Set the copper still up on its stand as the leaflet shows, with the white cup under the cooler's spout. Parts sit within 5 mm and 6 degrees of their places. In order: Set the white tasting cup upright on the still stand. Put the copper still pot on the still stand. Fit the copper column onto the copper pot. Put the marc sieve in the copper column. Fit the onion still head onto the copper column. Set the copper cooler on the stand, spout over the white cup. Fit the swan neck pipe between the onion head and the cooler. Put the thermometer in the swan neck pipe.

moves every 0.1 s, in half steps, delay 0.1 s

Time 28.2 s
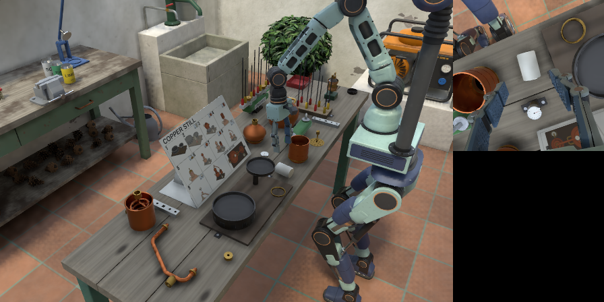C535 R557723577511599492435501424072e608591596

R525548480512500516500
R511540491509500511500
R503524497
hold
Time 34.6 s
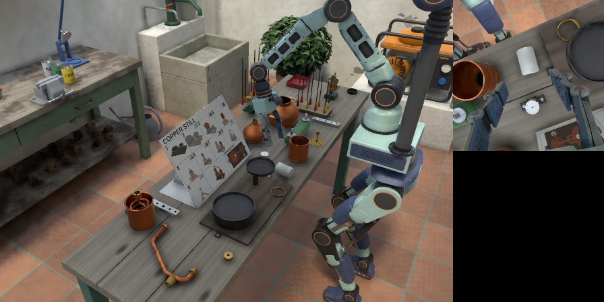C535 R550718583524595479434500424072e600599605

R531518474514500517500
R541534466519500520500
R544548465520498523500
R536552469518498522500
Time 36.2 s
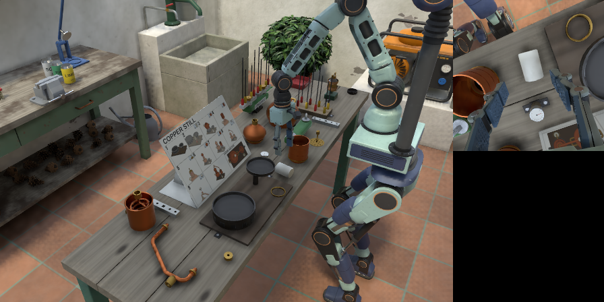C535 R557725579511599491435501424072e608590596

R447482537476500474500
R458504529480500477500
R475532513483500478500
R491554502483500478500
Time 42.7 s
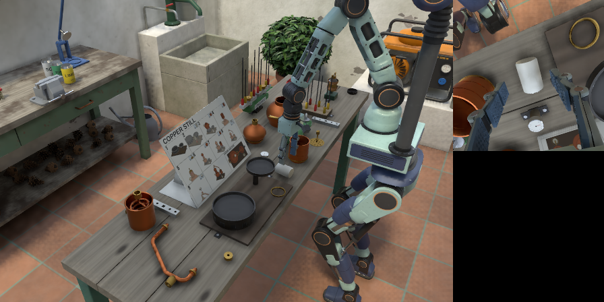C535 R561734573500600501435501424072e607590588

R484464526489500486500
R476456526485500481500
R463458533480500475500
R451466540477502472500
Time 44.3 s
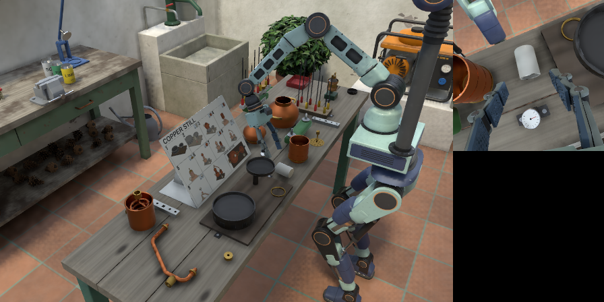C535 R548734585539586466435500424072e587617616

R501460498508500509500
R503448497513500514500
R507438496516500517500
R511440491517500520500e563430464
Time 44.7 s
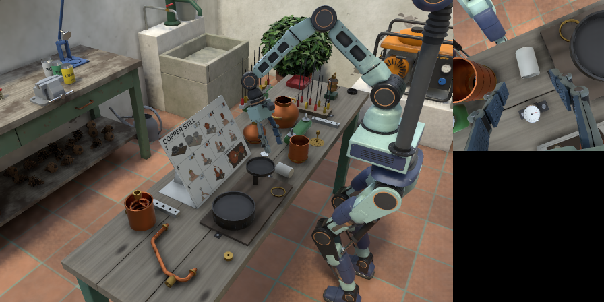C535 R548726585533590472434500425072e593608612

R517464486516500517500
R524494482513498514500
R531520472514498517500
R540536464519500520500
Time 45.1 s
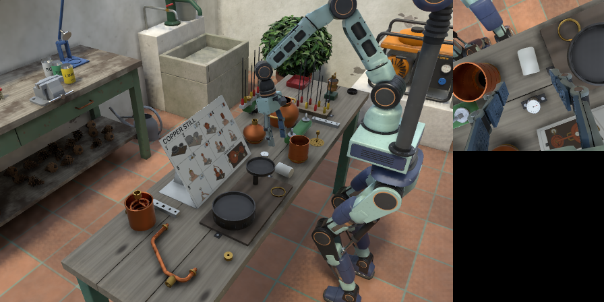C535 R551718582521596482435500424072e604595604

R542546462520500523500
R537554467518500522500
R525548480512500516500
R512542489507500511500
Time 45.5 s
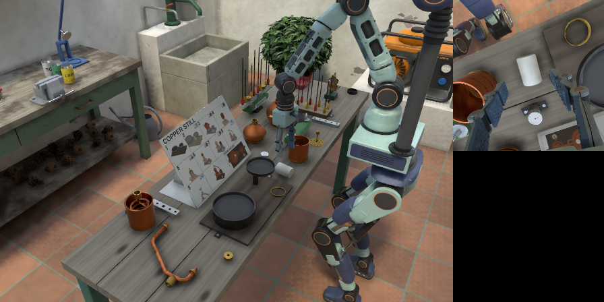C535 R560728574505600497435501424072e609589593

R503524497
R500508500502500501500
hold
hold
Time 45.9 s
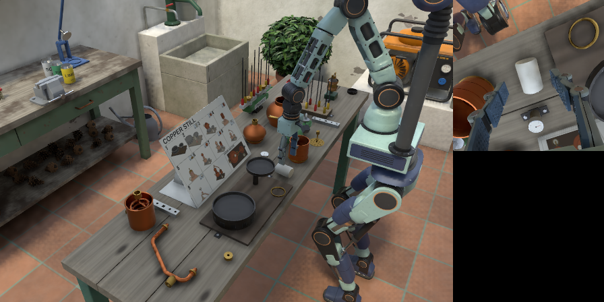C535 R561734573500600501435501424072e607590589

R495490511497500497500
R489476522492500491500
R483462528489500486500
R477456529484500483500
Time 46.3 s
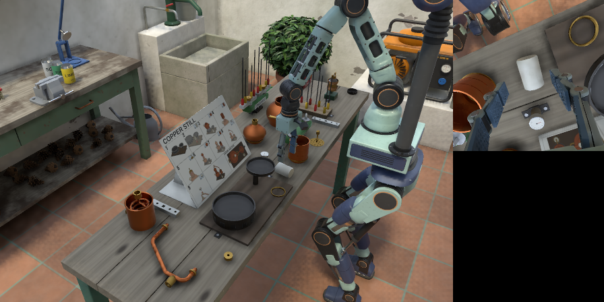C535 R560731575503600498435501424072e608590592

R463458533480500477500
R451466540477500472500
R447482537479500473500
R456502529480500477500
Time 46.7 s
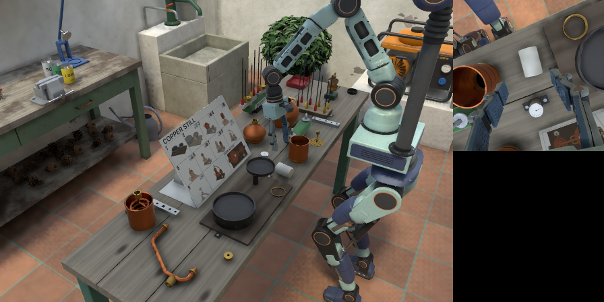C535 R553722583519597484435500424072e604595604

R475532513481500480500
R491554502483500480500
R502558492486500483500e455566533
R507548490491500489500e470552524
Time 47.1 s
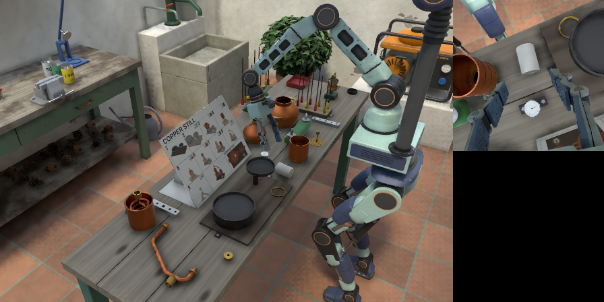C535 R547728586535589470435500424072e591610614

R504526493495500496500e486526511
R501508496498500499500
hold
hold
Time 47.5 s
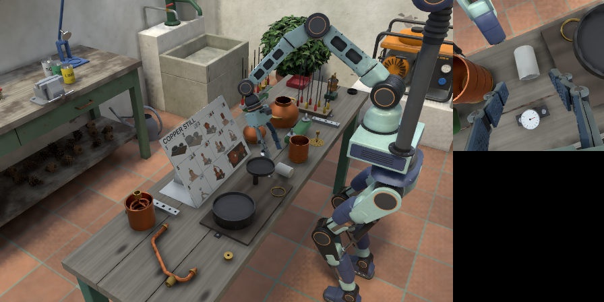C535 R548734585539585466435500424072e587618617

R499490502503500503500
R500476500505500506500
R502458499508500509500
R504446499513500514500
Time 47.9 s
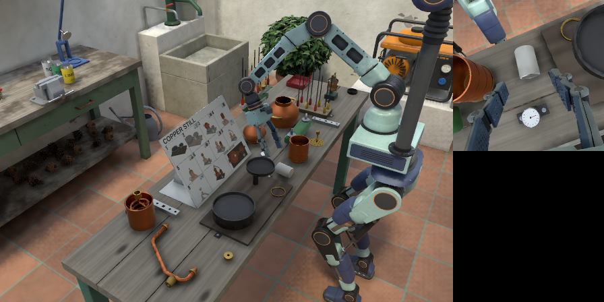C535 R548732585538587468435500424072e589615616

R507440496516500517500
R511442491517500520500
R517466484514500517500
R525492480513500514500
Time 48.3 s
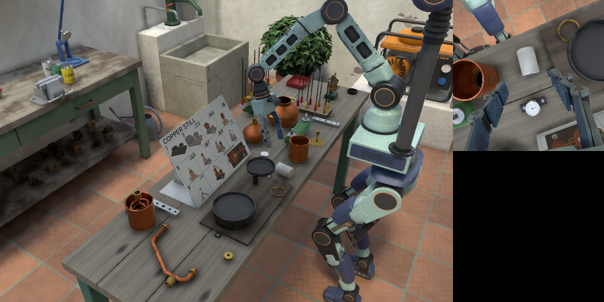C535 R549720584526594477435500424072e600600608

R533520472516500517500
R539536466519500520500
R542546464520500523500
R536552469518498522500
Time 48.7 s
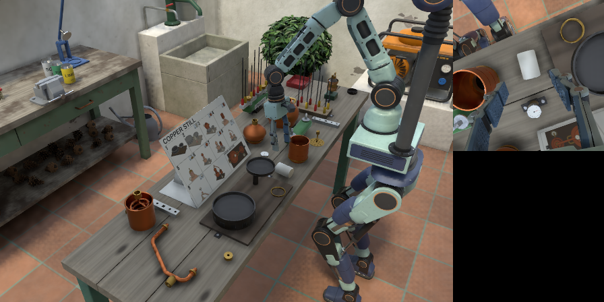C535 R556722578513599489435500424072e608591599

R525550480514498517500
R511542493507500511500
R502524499
R500508500502500501500
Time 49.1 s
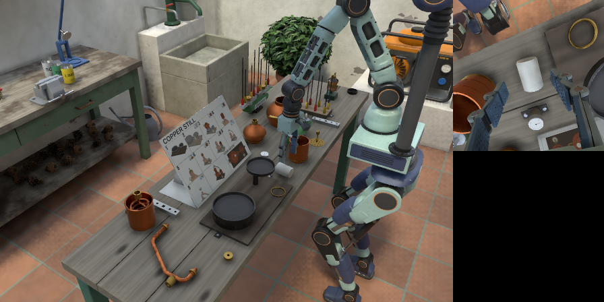C535 R561733573500600500435500424072e608590589

hold
hold
R498486506497500497500
R497470512494500492500
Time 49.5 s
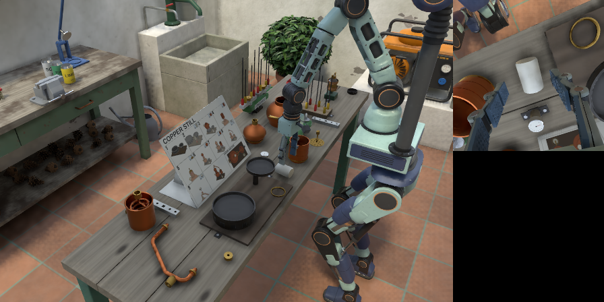C535 R561734573500600501435501424072e607590588

R500450513487500486500
R502438507483500480500
R493450510483500480500
R476474518483500480500e475524549
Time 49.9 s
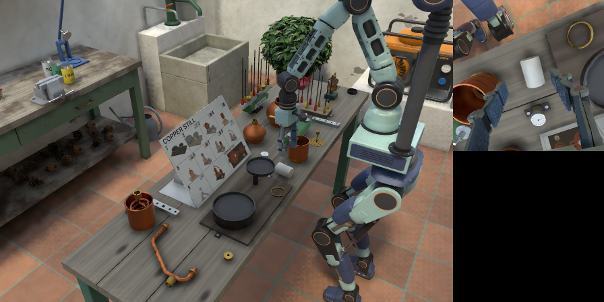C535 R561724575509599493435500424072e612589595

R460502528480500477500e441552566
R448524535479500473500e418576572
R446542536477502472500
R454552530478502475500
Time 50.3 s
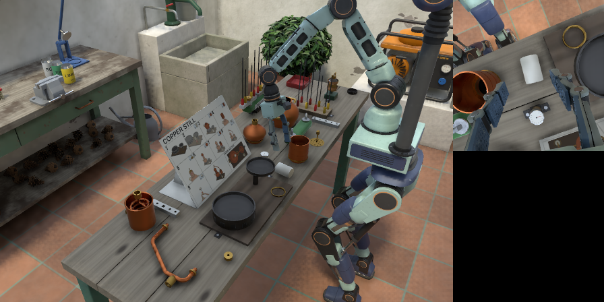C535 R554723581526594478435500424072e601599608

R474552517484500483500
R494542500490500491500
R502522494495500496500
R502508499
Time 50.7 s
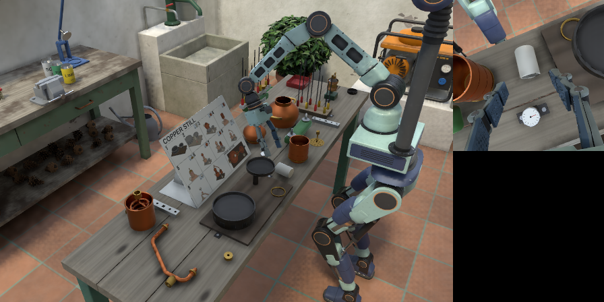C535 R548733585539586466435500424072e587617617

hold
R500500500
R498498499
R500490500503500503500
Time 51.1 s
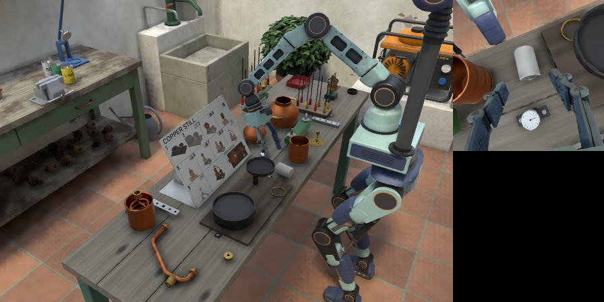C535 R548735585539585466435500424072e587618617

R500476500505500506500
R502460499508500509500
R502448499513500512500
R506438493516500517500
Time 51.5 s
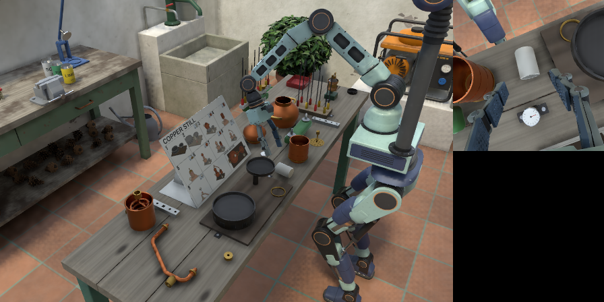C535 R548730585536588469435500424072e590612615

R512438489517500520500
R519464487516500517500
R522496482513500514500
R531520474514500517500
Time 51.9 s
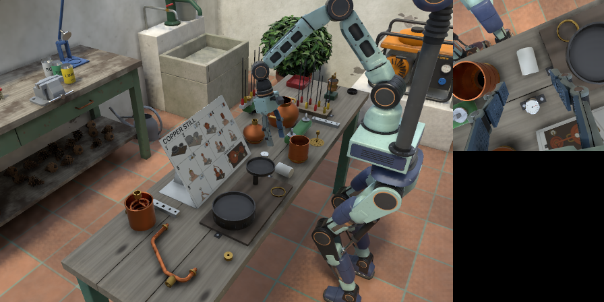C535 R550718583523595480435500424072e602597606

R541534466519500520500
R544546465520500523500
R536552469518498522500
R525550480514498517500
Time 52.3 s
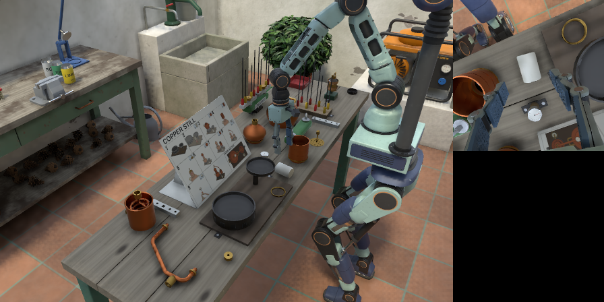C535 R558725576509599493434501424072e609590596

R511540491509500511500
R502524499
hold
hold
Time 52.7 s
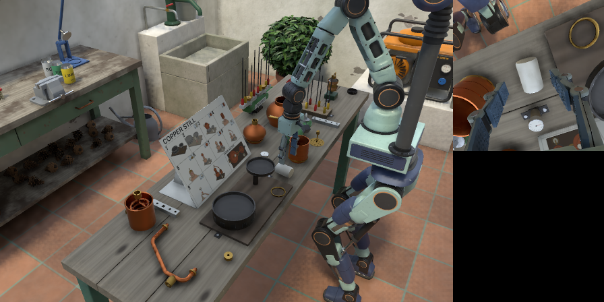C535 R561734573500600501435501424072e607590589

R500500500
R499498502
R495490509497500497500
R490478518494500492500
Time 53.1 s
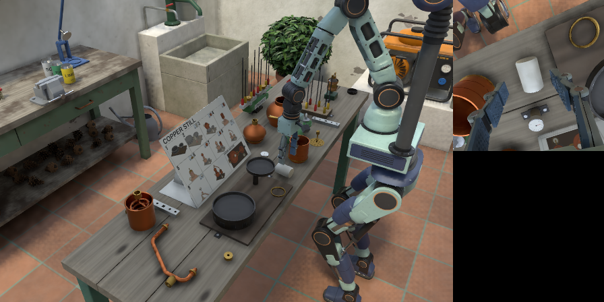C535 R561733574500600501435501424072e607590589

R484464525489500486500
R476454526485500481500e500512556
R463456533480500477500
R451466540477500472500
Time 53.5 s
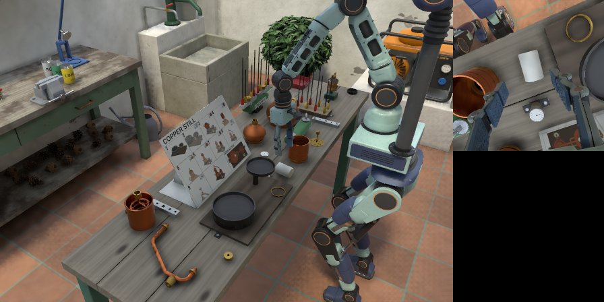C535 R557725579511599491435501424072e608591597

R449484537477500472500
R457504527480502477500
R473532515481502480500
R491554502483500480500
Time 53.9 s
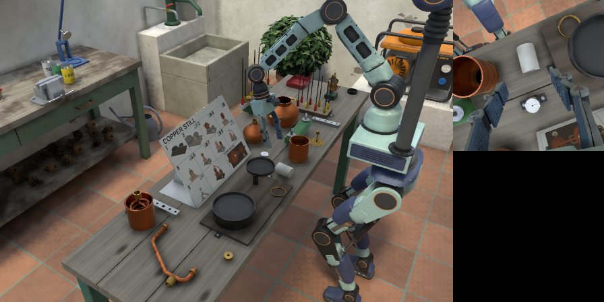C535 R547723586529592475434500424072e598602610

R502558492486500483500
R507548490491500489500
R506528493495500494500
hold
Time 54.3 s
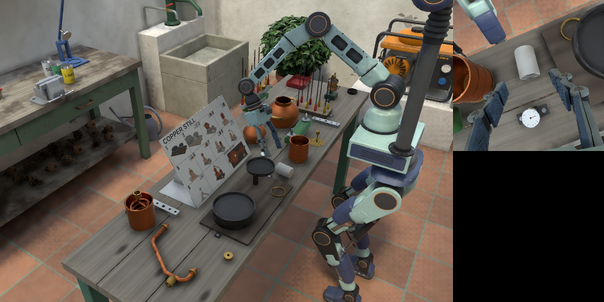C535 R548734585539586467435500424072e587616617

hold
R500490500501500502500
R500476500505500506500
R502460499509500511500
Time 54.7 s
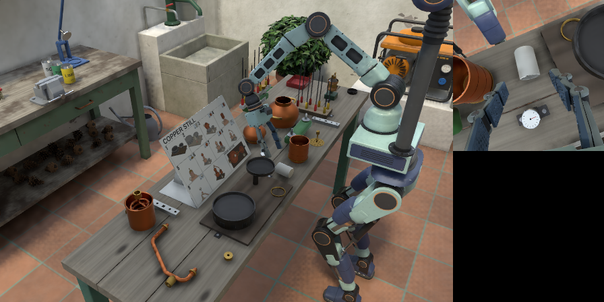C535 R548733585538586467435500424072e587616617

R503448497513500514500
R507438496516500517500e555430470
R513442491515500519500
R519464487514500517500
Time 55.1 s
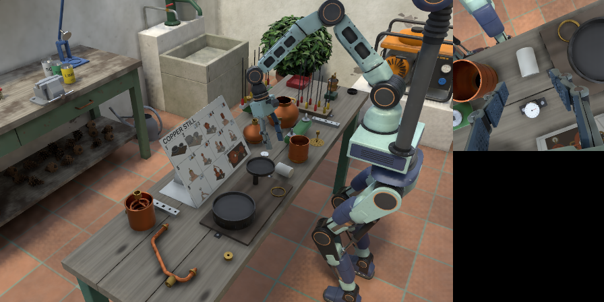C535 R549721584528593476434500424072e596604611

R522494482513498512500
R531520474516498517500
R541536466518500522500
R542546464520500523500
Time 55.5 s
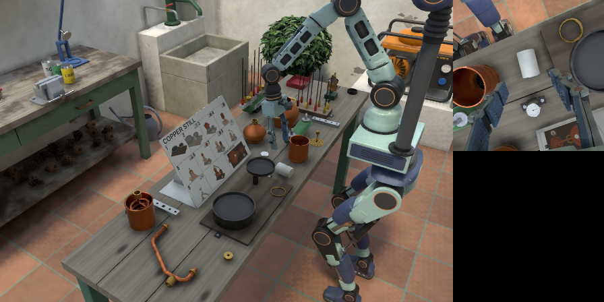C535 R555721579515598488435500424072e606593603

R534552468518500522500
R523550480512500516500
R511542491507500511500
R503524497
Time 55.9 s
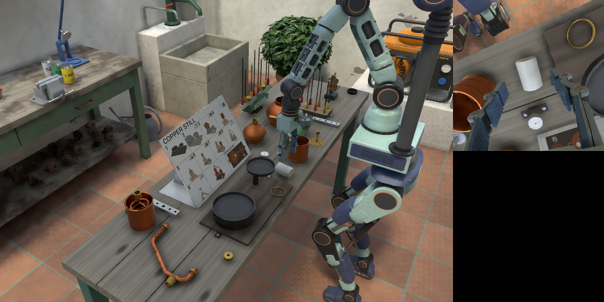C535 R561732573501600500435500424072e608589591

R501506498
hold
hold
R495490511497500497500
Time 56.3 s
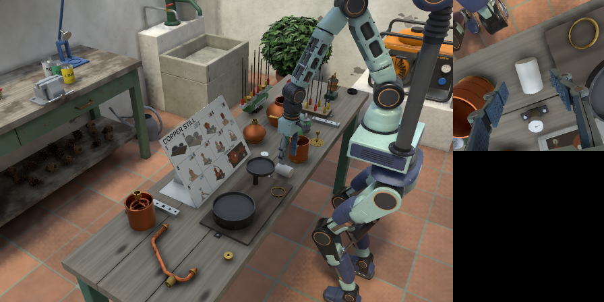C535 R561734573500600501435500424072e607590590

R489476522494500492500
R483462528489500486500
R477456527485500481500
R463458533480500475500
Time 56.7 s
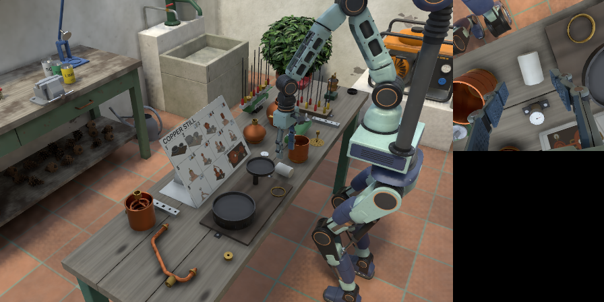C535 R559728578507600495435500424072e608590595

R451464540477500472500
R449482537478500475500
R455502531480500477500
R475532515483500478500e442574549
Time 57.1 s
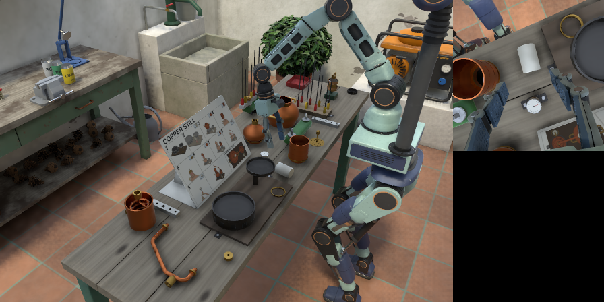C535 R549722585525594479435500424072e601599608

R491554502485500481500
R502558492486500483500
R505548489489500488500
R506528493
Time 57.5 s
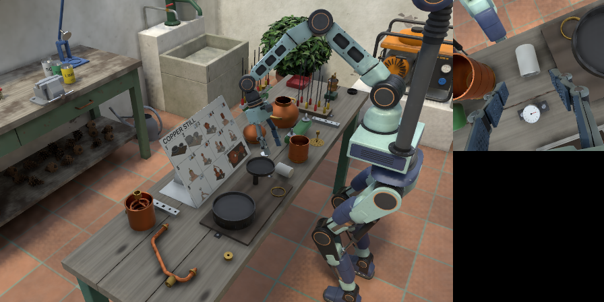C535 R547732585538587468435501424072e589614617

R502508499498502499500
hold
R500500500
R500498500
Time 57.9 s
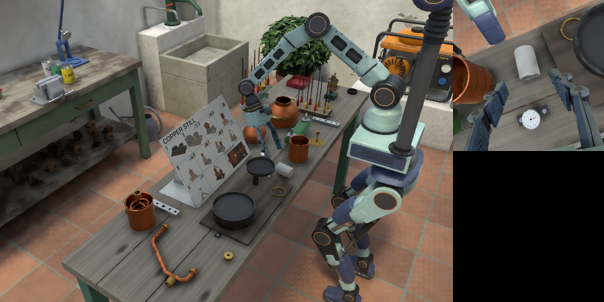C535 R548734585539586466434500424072e587618618

R500490500503500503500
R500478500505500506500
R502460499508498509500
R502446499513498512500
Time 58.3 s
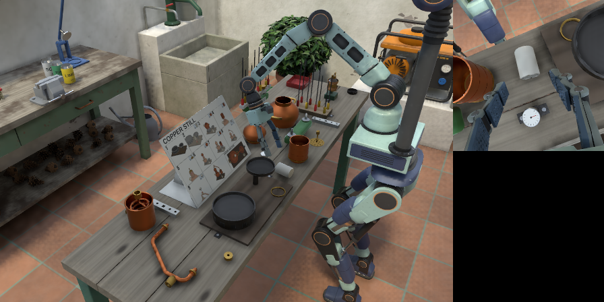C535 R548731585536588468435500424072e589615617

R506440493516500517500
R511442491517500520500
R517464486516500517500
R523492480513500514500
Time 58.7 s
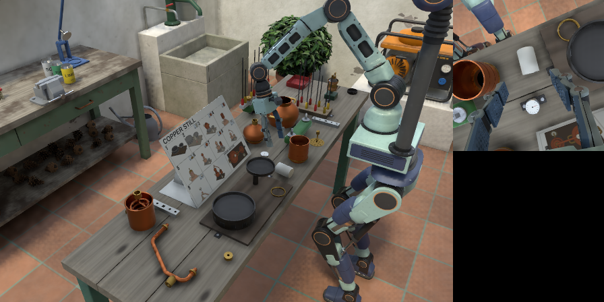C535 R549718583524595480435500424072e600600609

R531518472514500517500
R541534466517500520500
R541546466518500522500
R537554467518498522500
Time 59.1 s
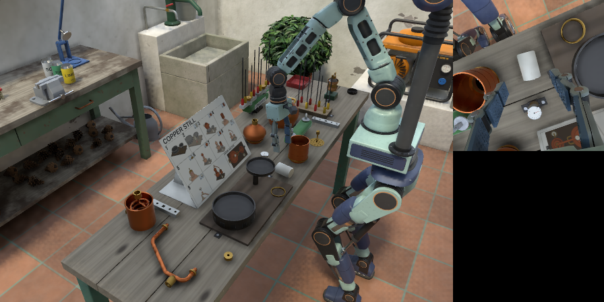C535 R557723577511599491435501424072e608591600

R523548480514498517500
R511540491509500511500
R502524499
hold
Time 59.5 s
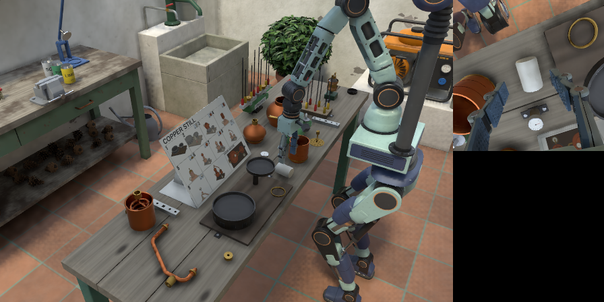C535 R561733573500600501435501424072e608590590

hold
hold
R495488509497500497500
R490476520494500492500
R483464528489500486500
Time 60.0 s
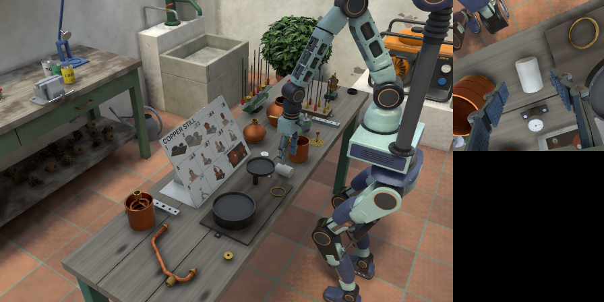C535 R561733574501600500435501424072e607590591

R477458527485500481500
R466458532480500477500e480528567
R451464540477500472500e461548576
R449484539476500474500
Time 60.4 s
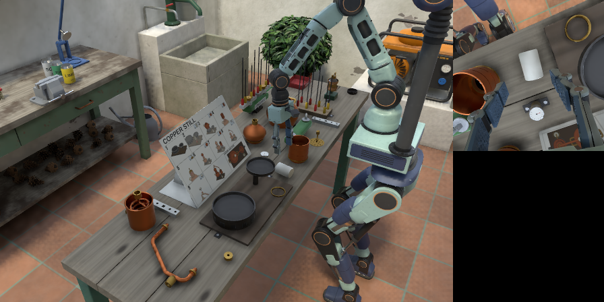C535 R556724580513598489435501424072e607593602

R457504527480500477500
R476532512483500478500
R491554502485500481500
R502558494486502483500
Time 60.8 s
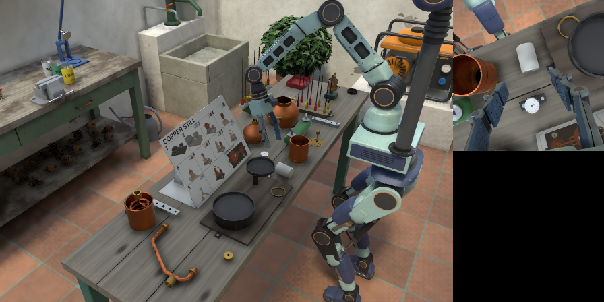C535 R547724586531591474435500424072e595607614

R507548490489502488500
R506526493495500494500
R502508499
R500500500
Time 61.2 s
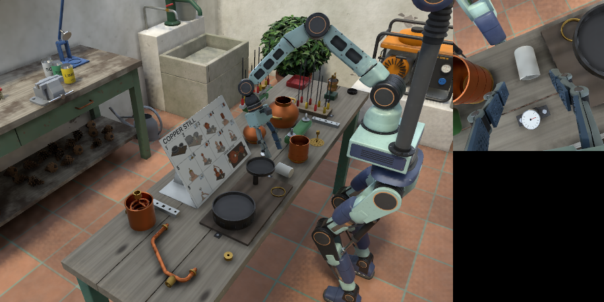C535 R548734585540585466435501424072e587618618

hold
R500498500
R500490500501500502500
R500478500503500505500
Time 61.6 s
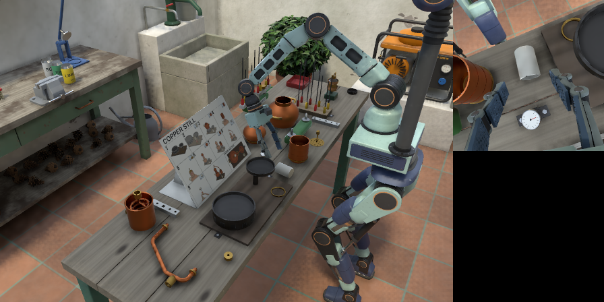C535 R548734585540586467435501424072e587618618

R502460501507500511500
R502446499513500514500
R508438494516500517500
R512442489517500520500
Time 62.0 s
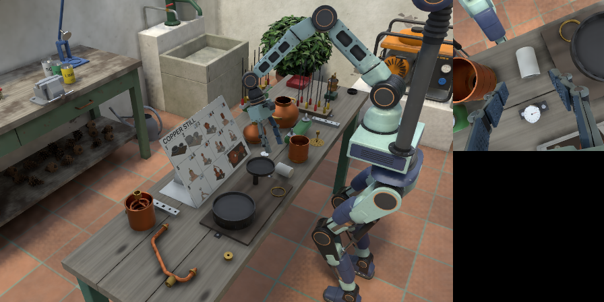C535 R548726585533590471435500424072e593608615

R517466486516500517500
R522492482513498514500
R533518474514498517500
R541536466517500522500
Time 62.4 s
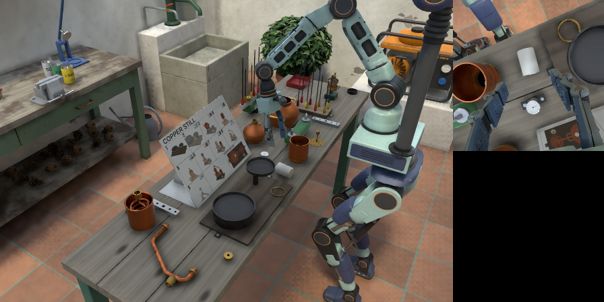C535 R552718582521596482435500424072e605595605

R542548464520500523500
R536552469519500520500
R523550478514500517500
R511540491507500511500
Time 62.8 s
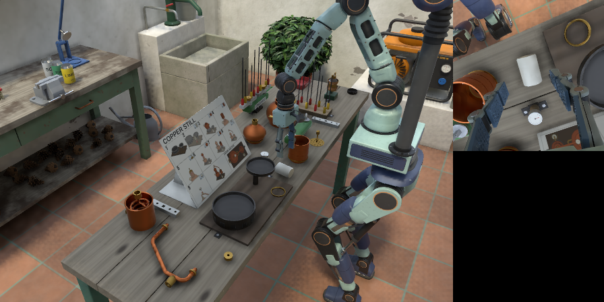C535 R560728574505600497435501424072e609590594

R502524499503500505500
hold
R500500500
hold
